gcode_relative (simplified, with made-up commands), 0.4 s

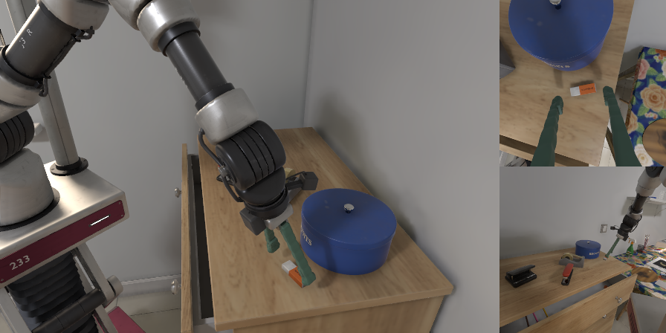R 569 261 999, 9 33 -94, 96 -27 0, 82. Camera 799 -139 1452, -55 68 -49, 78 63 0

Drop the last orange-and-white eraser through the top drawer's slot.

G91 G1 X1.5 Y3.1 Z-6.8 A0.1 B0.1 C0.0 S82.4
